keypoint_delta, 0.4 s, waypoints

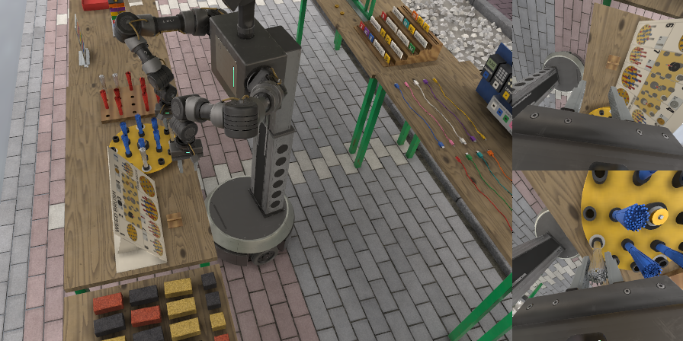R -330 1400 1468, 0 100 0, -100 0 -1, 26. L -195 1220 1063, 0 100 0, -97 0 -25, 42. Base. Camera 2343, 3 75 66, 100 -4 0

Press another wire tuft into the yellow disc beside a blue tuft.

R500505500487500500513500500 L500500500 B500500500
